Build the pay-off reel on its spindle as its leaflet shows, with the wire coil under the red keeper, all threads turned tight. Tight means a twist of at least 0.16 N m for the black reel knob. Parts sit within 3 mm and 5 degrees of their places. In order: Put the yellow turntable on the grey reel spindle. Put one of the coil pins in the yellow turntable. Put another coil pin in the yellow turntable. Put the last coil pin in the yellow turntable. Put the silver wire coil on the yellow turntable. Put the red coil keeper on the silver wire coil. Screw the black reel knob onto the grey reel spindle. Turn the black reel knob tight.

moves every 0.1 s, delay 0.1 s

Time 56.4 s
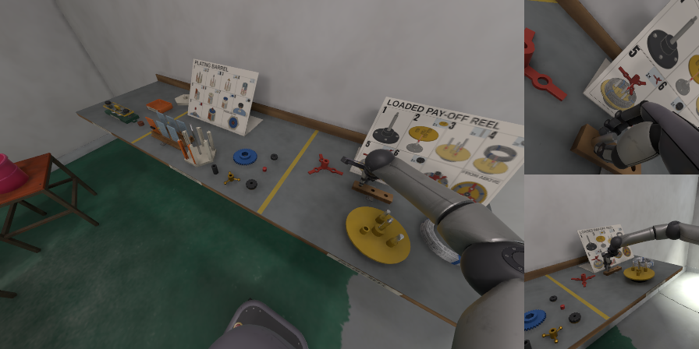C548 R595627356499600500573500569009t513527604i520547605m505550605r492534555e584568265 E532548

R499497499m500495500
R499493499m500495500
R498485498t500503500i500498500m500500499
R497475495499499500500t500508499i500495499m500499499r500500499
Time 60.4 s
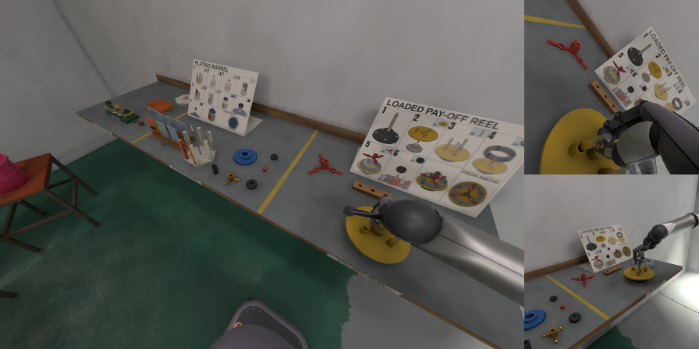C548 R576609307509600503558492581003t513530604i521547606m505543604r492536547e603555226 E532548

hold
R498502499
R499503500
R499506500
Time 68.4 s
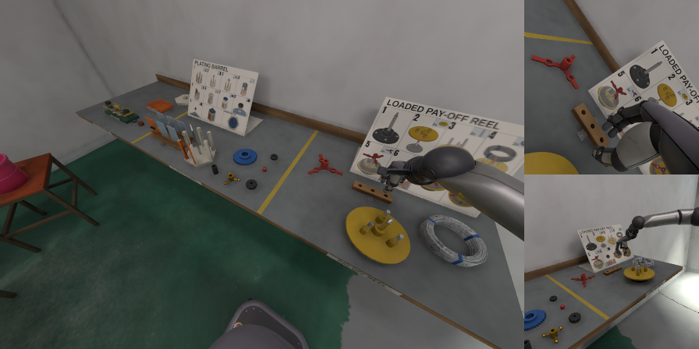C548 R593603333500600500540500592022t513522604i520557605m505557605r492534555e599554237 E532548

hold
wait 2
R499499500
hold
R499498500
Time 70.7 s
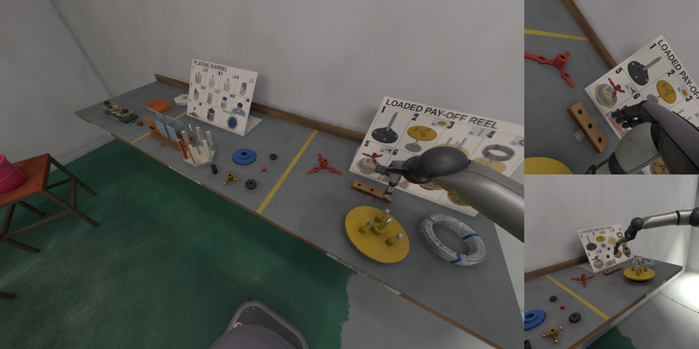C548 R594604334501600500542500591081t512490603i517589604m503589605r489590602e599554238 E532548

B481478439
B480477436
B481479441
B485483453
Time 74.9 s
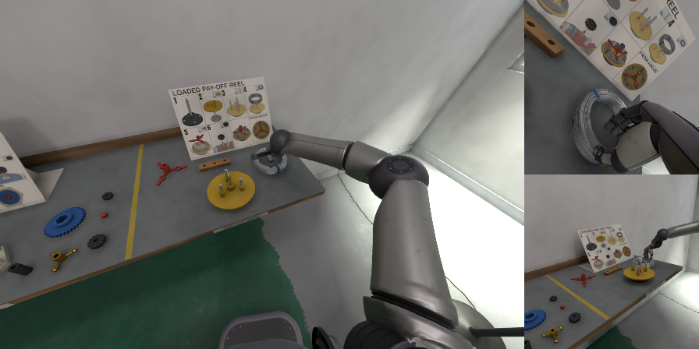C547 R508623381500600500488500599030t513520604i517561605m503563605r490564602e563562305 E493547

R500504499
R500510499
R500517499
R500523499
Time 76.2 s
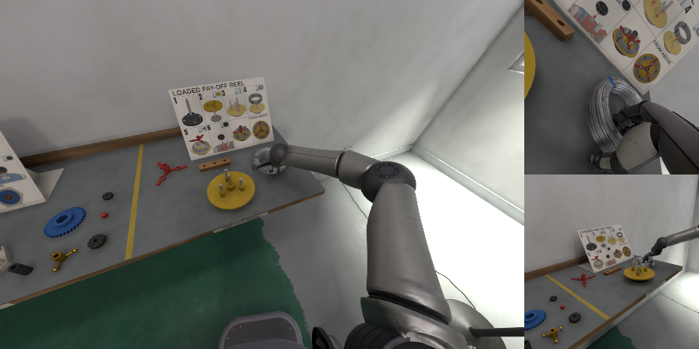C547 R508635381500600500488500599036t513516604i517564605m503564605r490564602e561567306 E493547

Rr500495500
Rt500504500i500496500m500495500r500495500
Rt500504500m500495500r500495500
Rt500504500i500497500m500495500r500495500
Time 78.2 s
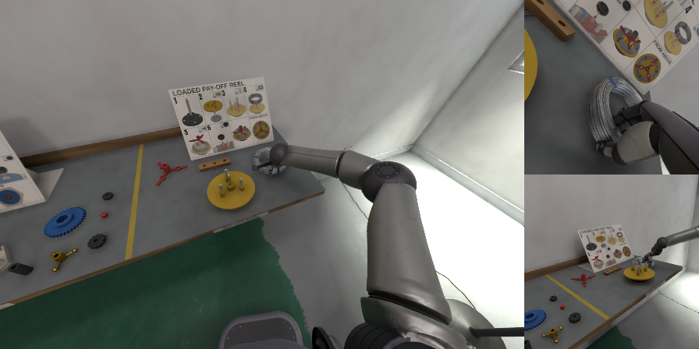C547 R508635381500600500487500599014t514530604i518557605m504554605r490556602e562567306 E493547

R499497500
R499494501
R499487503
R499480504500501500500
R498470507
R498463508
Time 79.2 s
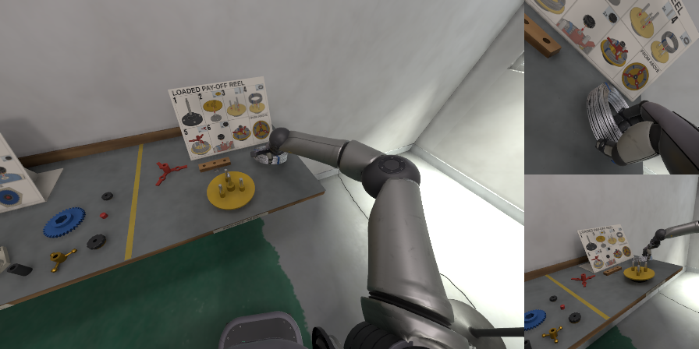C547 R508622384500600498488502599014t514531604i517560606m503556607r490559603e560562305 E493547

R486444491503496500500
R483446484503495500500
R478450474503494499500
R475455467503494499500
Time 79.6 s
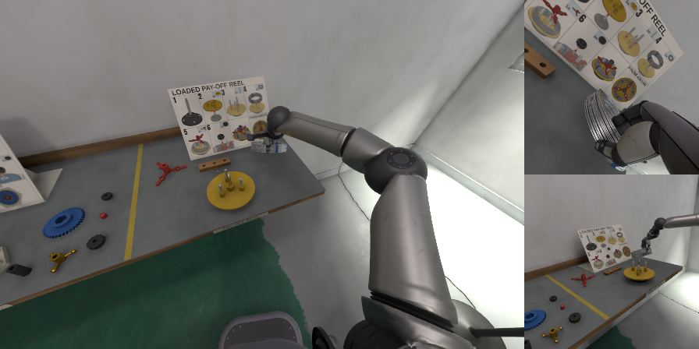C547 R504606383500600498484502599015t514530604i515561605m502555607r489558603e559557304 E493547

R471460460503493500500
R469464456503493500500
R467469453502493500500t500530485m502486493
R466472452502493500500
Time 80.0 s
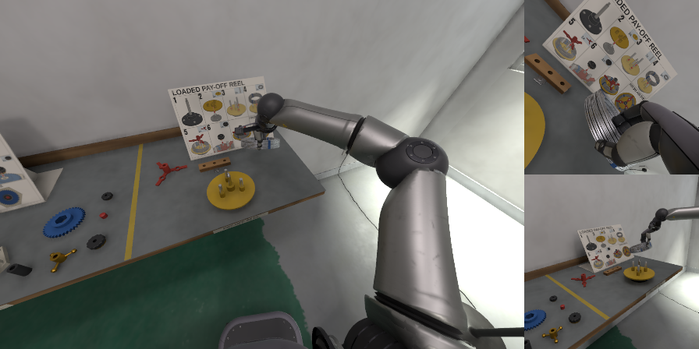C547 R496594371500600498477502597015t514530604i515561605m502555607r489558603e560550301 E493547

R465476450502493500500
R465480450503493500500
R467483452503494500500t499530485i502478493
R470487456503494500500
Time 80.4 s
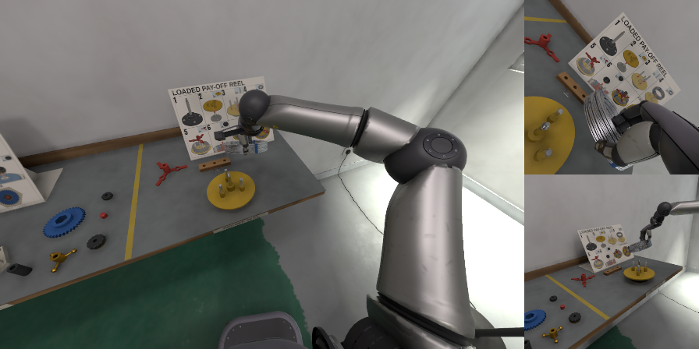C547 R485587356500600498469502595016t514530604i515560605m503555607r489558603e560544299 E493547

R474490463502495500500
R479493469502496500500
R484495477502497500500
R489496484503498500500
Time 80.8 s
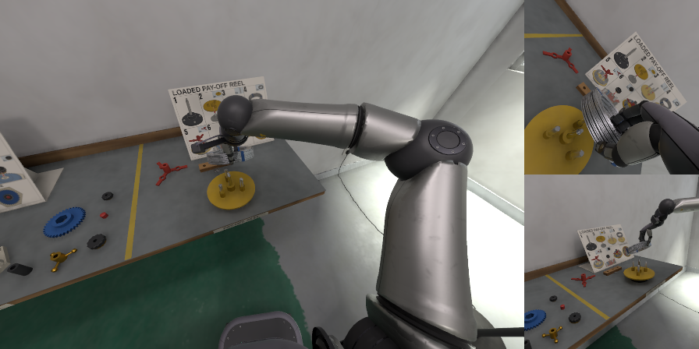C547 R476585344500600497464503593016t513529604i517560605m503555607r489560603e557540298 E493547

R494497490
hold
hold
R499495498504500501500
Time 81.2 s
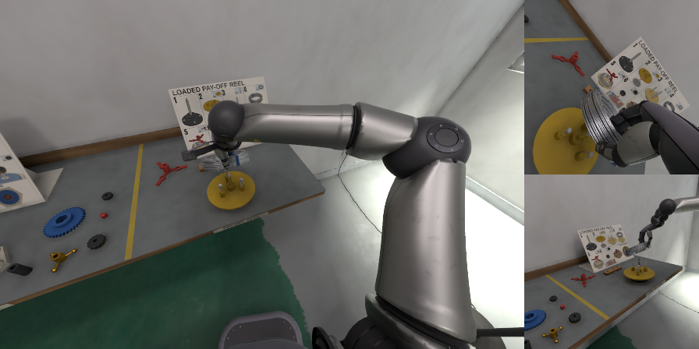C547 R474586340501600498462503593016t512529604i517560605m503555607r489560603e555540297 E493547

hold
hold
R500494498504500501500
hold
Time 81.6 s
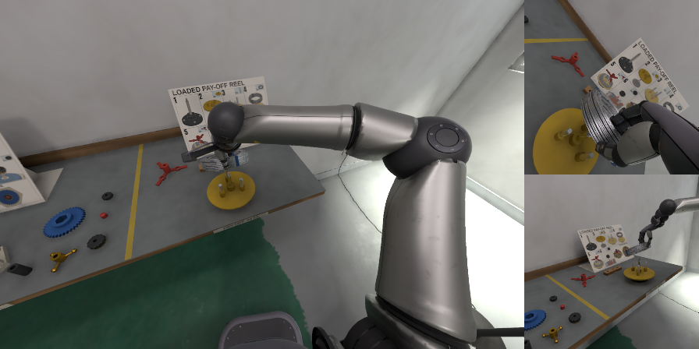C547 R473586340500600499462502593016t512529604i517560605m503555607r489560603e556540297 E493547

hold
hold
Rt501530486i500480493m501485492
hold
hold
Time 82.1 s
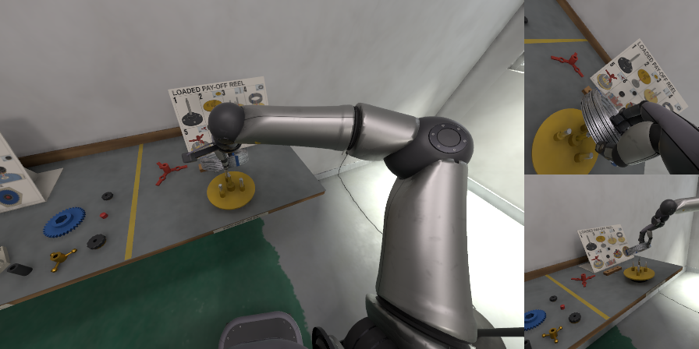C547 R474586340500600499462501593016t512529604i517560605m504555607r489560603e556539297 E493547

hold
R500497497504500501500
R500500497
R500506496505500501500
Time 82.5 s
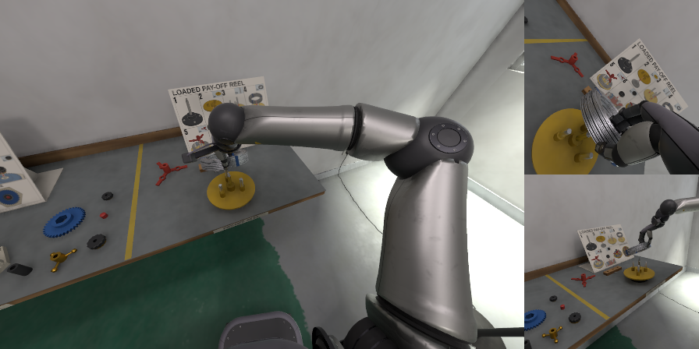C547 R474586340500600500462500593016t512529604i518559605m504555607r489560603e556539297 E493547

R501511496506500501500
R501516495506500501500
R501518495506500502500e504510505
R500522496e503512506
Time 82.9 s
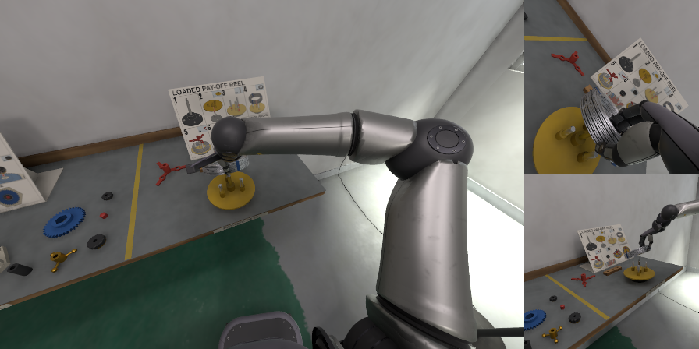C547 R474591339499600503462497592016t512529604i518559605m504555607r489560603e557540297 E493547

R500524496505500502500e501512506
R500525495506499501500e499510505
R501523494508499502500e502508503
R502520492511500503500e502506502
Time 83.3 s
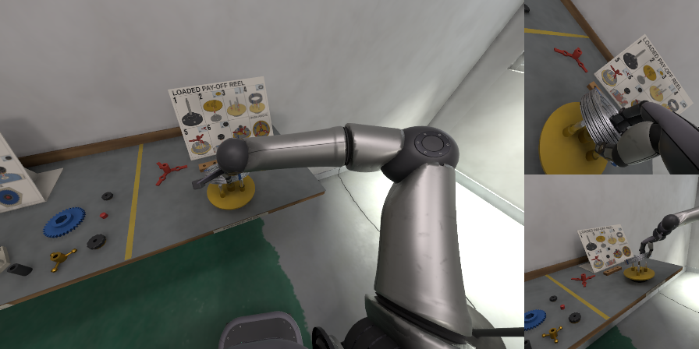C547 R474601338498600506462494592016t512529604i518559605m504555607r489560603e558544299 E493547

R502517491514500504500
R502514491515500504500
R501513491515500504500
R501513493513500504500
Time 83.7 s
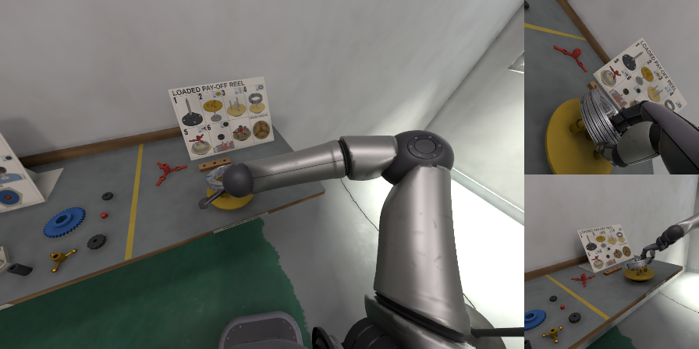C547 R475608337495598517462482591016t512528604i518559605m504555607r489560603e558547301 E493547

R501513493512500503500
R500511494510500503500
R500509495508500502500
R500506496t502531486r501490496
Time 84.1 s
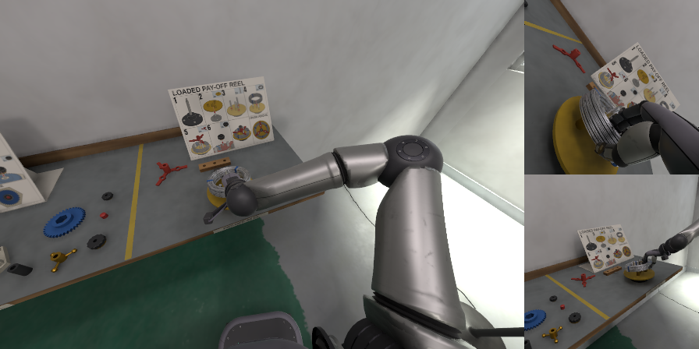C547 R475614335492596526463473589017t512528604i518559605m504555607r489560603e558550302 E493547

R500503497505500501500
hold
hold
hold
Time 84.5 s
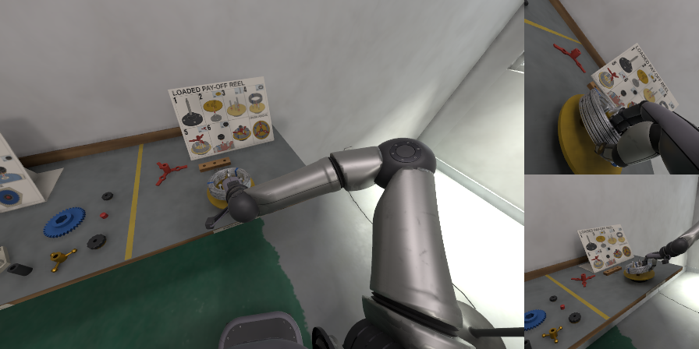C547 R475617335491595529463470588017t512528605i518559605m504555606r490559603e558552303 E493547

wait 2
R500495499t503531485r500491497
R501497499
R501500499
R501504498
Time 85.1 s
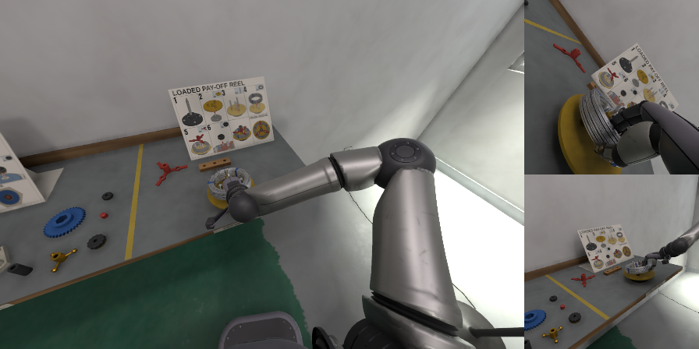C547 R475617335491595529463470588016t513528605i518559605m505555606r490559603e558552303 E493547

R501508496
R500510495
R500511495
R500509496
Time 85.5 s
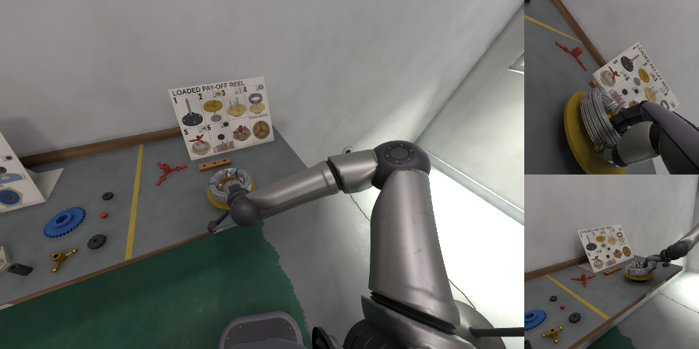C547 R475620335491595530463469588016t513528605i518558605m505554606r490558602e557554304 E493547

R499506497502502500500
R498503497502503500500
R497501498501504500500
R498499498501503500500
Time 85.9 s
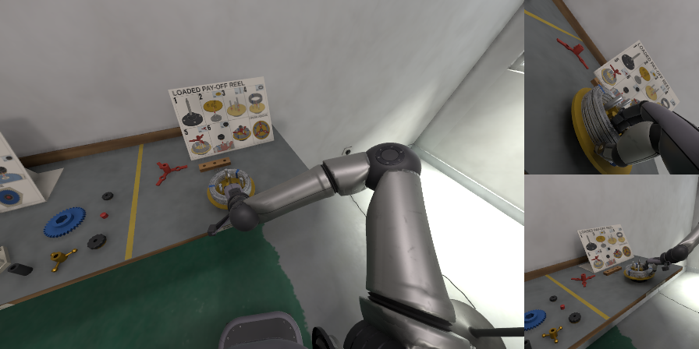C547 R475623335491595531465468588015t513527605i518556604m505553605r490557602e556556305 E493547

Rt503532485i499484495r500494498
hold
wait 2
R499500499498500500500t501518494i500492498m499494497r500497499
Rt500499500i501500500m500499500r500499500
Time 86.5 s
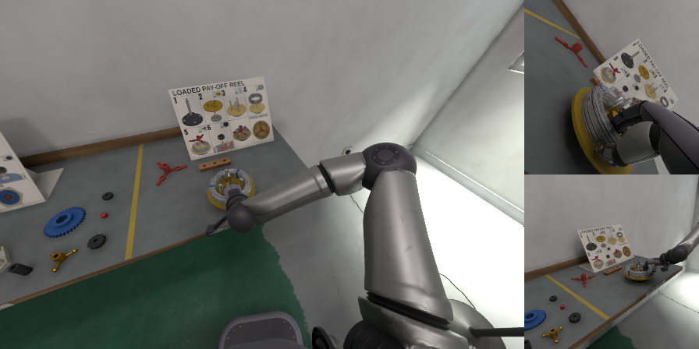C547 R475624334492595531467468589015t513527605i518556605m505553605r490557602e554556305 E493547

Rt500498500i500502500m500502500r500502500
Rt500497500i500503500m501503500r500503500
Rt500497500i500503500m501504500r500504500
Rt500489499i500508500m500508499r500508500
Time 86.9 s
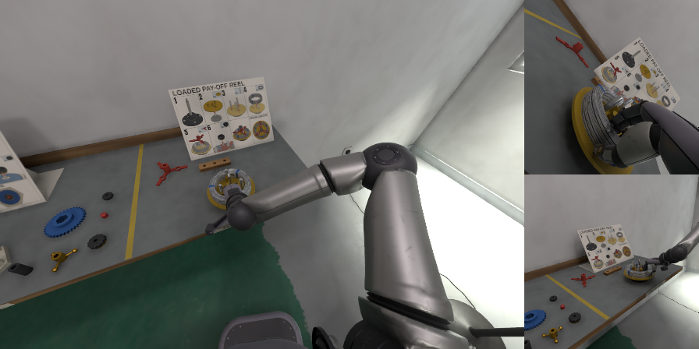C547 R474624335492595529467470589020t513525605i518559605m505556606r490559602e554556306 E493547

R500500499t500488499i500508500r500506500
Rt500487499i500505500m499505500r500502500
R500499499i500499500r500498500
R499494499t500499500i500496500e502499499
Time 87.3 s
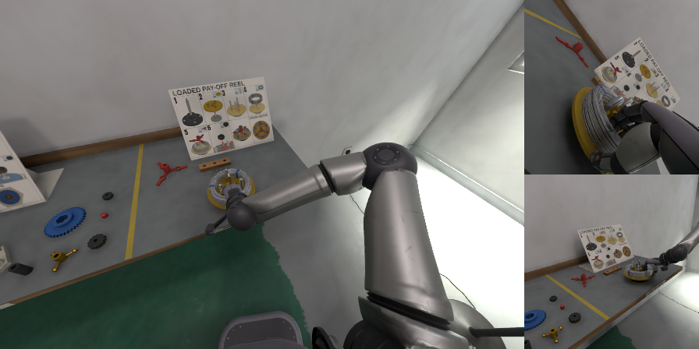C547 R475624335492595529467470589038t513514604i518566605m504563605r490565602e554556306 E493547

R499487499500501500500t500503501m499500500e503496498
R500475501499503501500e506490495
R501463503499505503500e508483492
R503454510497509506500e512481490
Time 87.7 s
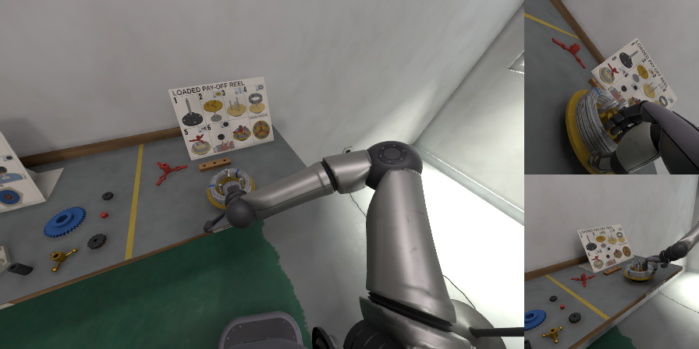C547 R475619335492595529469470590036t513515605i518562605m503563605r490563602e555555305 E493547

R506450518496513509500t500501500
R511458529495516511500
R513469536495517512500
R513484534496515510500
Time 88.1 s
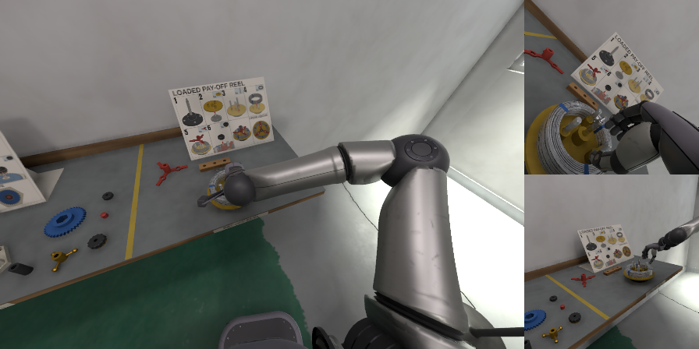C547 R477604341487596526485472595035t513516605i518562605m503563605r490563602e559549302 E493547

R510495527497511507500
R506500516498507504500
R502501508
hold
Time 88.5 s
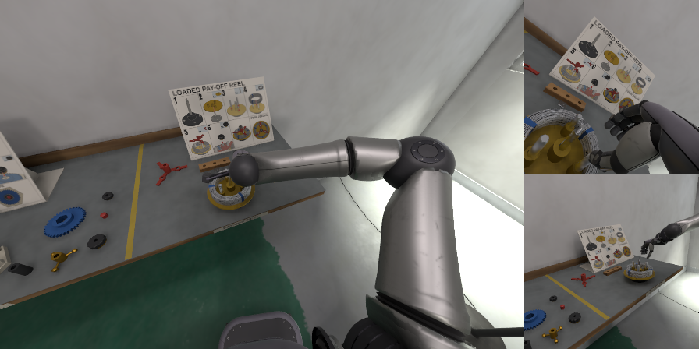C547 R480602350482595524499475597035t513516605i518562605m503563605r490563602e561550301 E493547

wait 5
R499500499
hold
hold
Ri500501501
Rt500495501i500507502m500503501r500497499
Rt500486501i501514502m501512501r500482490
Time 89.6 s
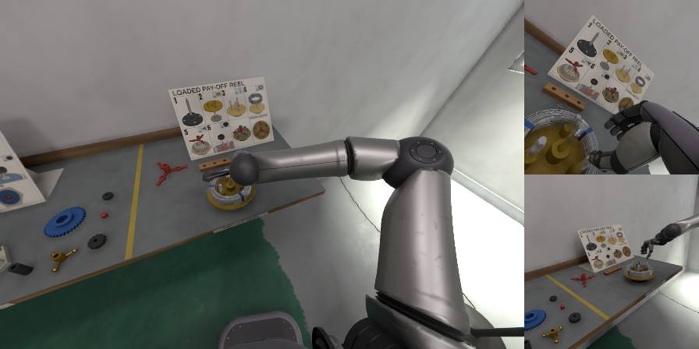C547 R480602350482595525499475597035t513516605i518563605m503563605r490563602e561550302 E493547

Rt500478499i502521499m502521500r501472472
Rt500478497i502520497m502523499r502475459
Rt500485497r502488464
Rr501498480
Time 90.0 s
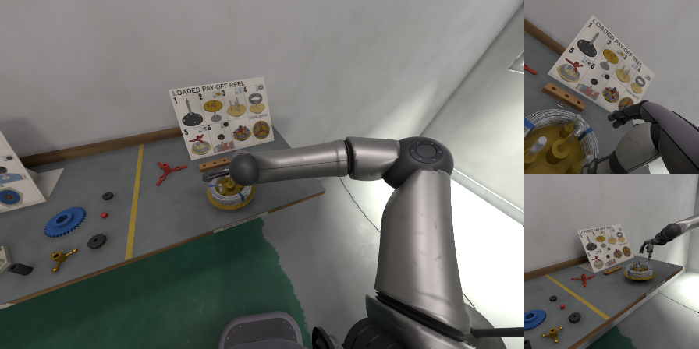C547 R480603350482595525499475597073t513497605i519583606m505581606r491536577e561550302 E493547

hold
Rt500499500r500500498
hold
B500505500
B500513500
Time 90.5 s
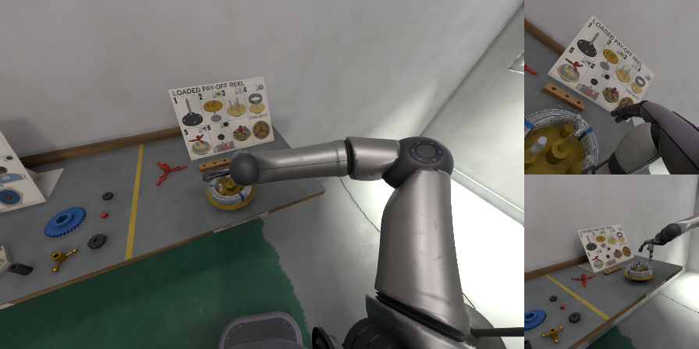C547 R480602350482595525499475597081t513489603i520589604m505589605r492534556e561550302 E493547

B500524500
B499534500
B499544500
B499552500
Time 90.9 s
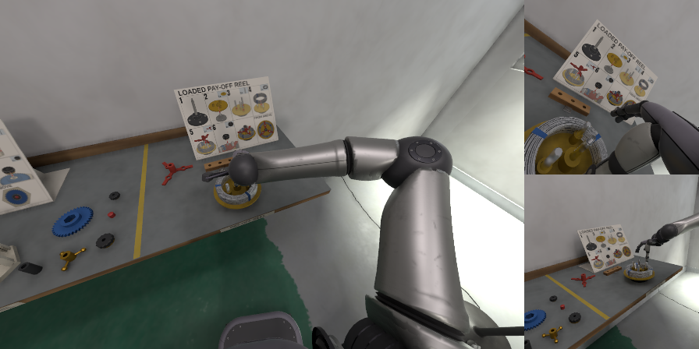C547 R479603350482595525499475597081t513489603i520589604m505589605r492534556e560550301 E493547

B499559500
B498564500
B498569500
B498572500
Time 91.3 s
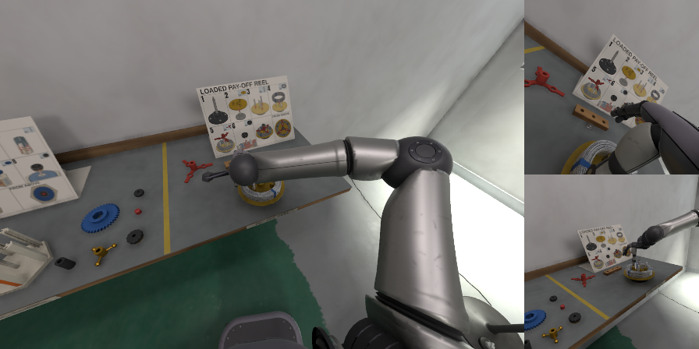C547 R480603350482595525499475597081t513489603i520589604m505589605r492534556e560550301 E493547

B499573500
B499572501
B499570501
B498566500
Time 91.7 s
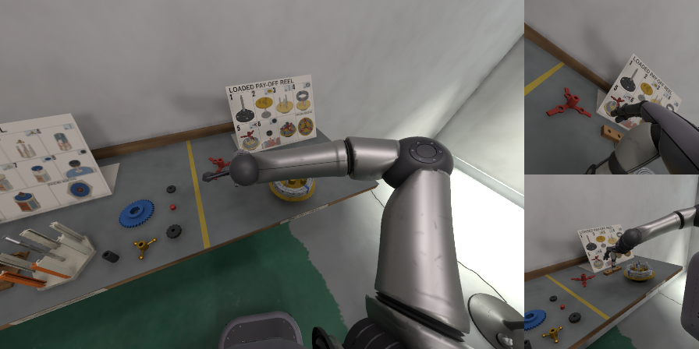C547 R480602350482595525499475597081t513489603i520589604m505589605r492534556e561550302 E493547

B498561500
B499554500
B499547500
B500538500
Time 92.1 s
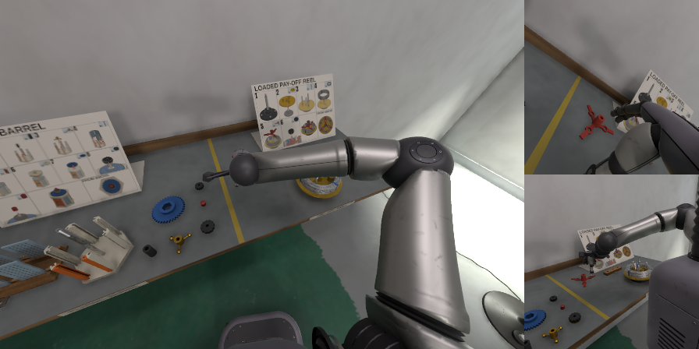C547 R480602350482595525499475597081t513489603i520589604m505589605r492534556e562550302 E493547

B500528500
B500517500
hold
hold
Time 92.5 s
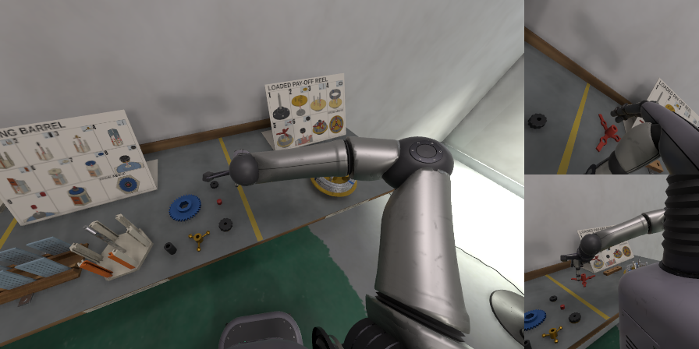C547 R480603350482595525499475597081t513489603i520589604m505589605r492534556e562550302 E493547

hold
R500500500
hold
hold
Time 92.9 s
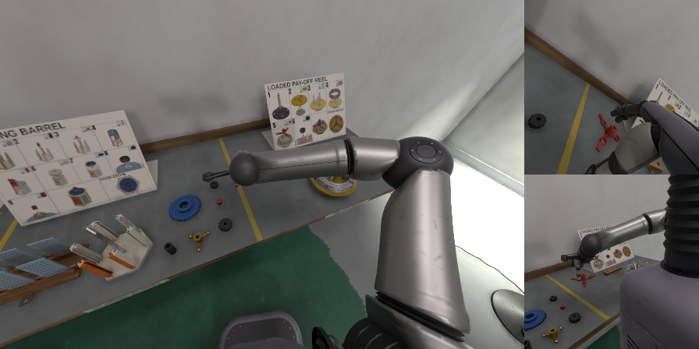C547 R480602350482595525499475597081t513489603i520589604m505589605r492534556e561550301 E493547

hold
hold
hold
R501497505500502501500t500504501i500498501m500498500
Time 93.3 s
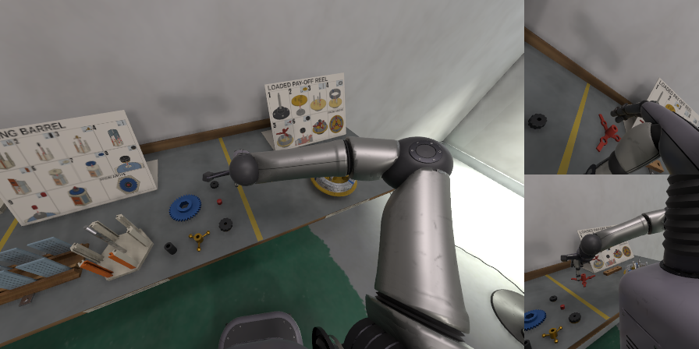C547 R480603350482595525499475597081t513489603i520589604m505589605r492534556e561550302 E493547

R504495513499504503500t500514501i500486501m500490500
R509495527498508506500t500516501i500484501m500488500
R514497539496511508500t500513500m500488500
R518502549495514510500t500512500i500489500m500488500
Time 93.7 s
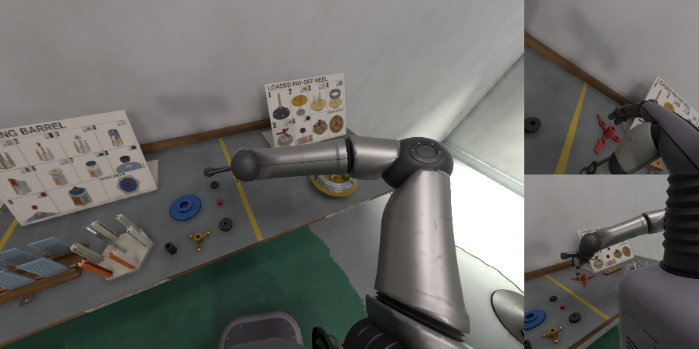C547 R481602354480595524504476597067t513500605i520577606m505581605r492534556e561550302 E493547

R520507555495516511500t500507500i500495500m500488500
R520512557495517512500t500506500i500495500m500495500
R520516557496517511500t500503500i500497500m500495500e489523511
R520521555496517512500t500509499i500496499m500497499r500500499
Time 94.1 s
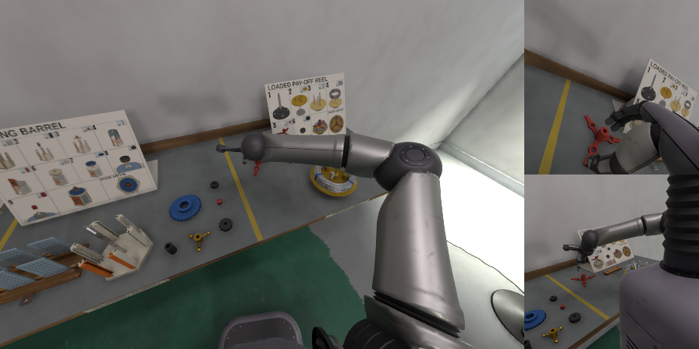C547 R487603371473594523522483596045t513511604i520568605m505568605r492534556e560554303 E493547

R519525553496517511500t500501500i500498500m500497500
R517531547496516511500t500509499i500495500m500495499
R514534540496515510500t500497500i500501500m500500501
R510532528497513509500i500501500
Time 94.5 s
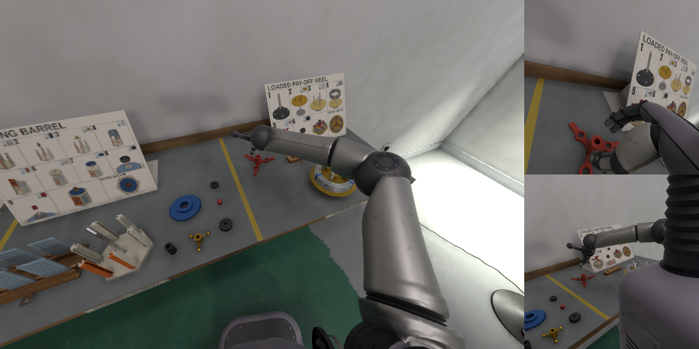C547 R493611389465591523541493591037t513516604i520565605m505565605r492534555e555563307 E493547

R506525517498510507500
R503515508
hold
R500502500
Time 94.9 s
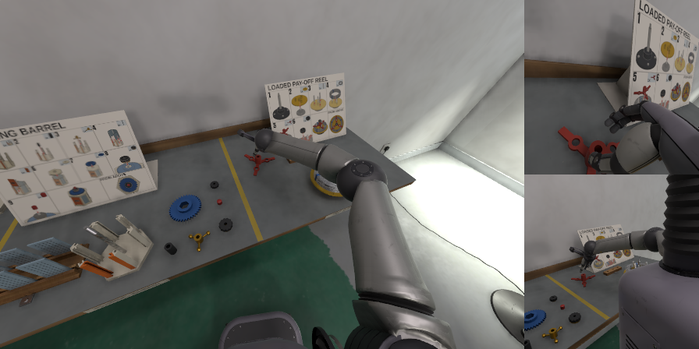C547 R496620396460588525553500585040t513514604i520566605m505566606r492534555e550569309 E493547

hold
hold
hold
R499501499
R499505498
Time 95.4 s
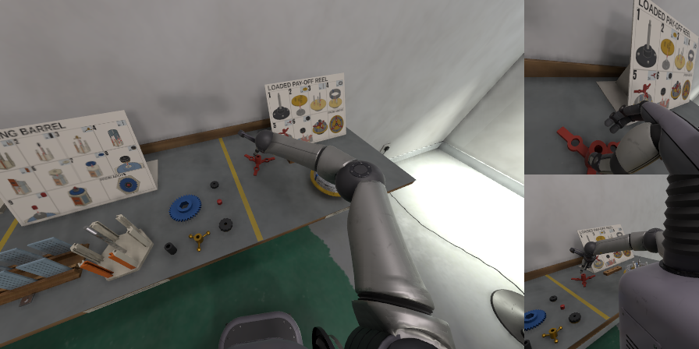C547 R496621397460588525553500585040t513513604i520566605m505566606r492534555e550570309 E493547

R499511498
R499517498
R499520498
R499521499t500504500i500496500m500495499
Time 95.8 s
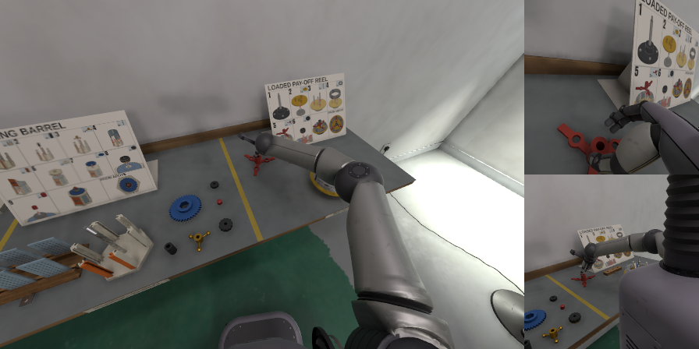C547 R496624397460588525553500585040t513513604i520566605m505566606r492534555e550571309 E493547

R499516499t500505500i500495500m500494499
R499510499
Rt500504500i500496500m500495500
R500502499t500503500i500496500m500496500
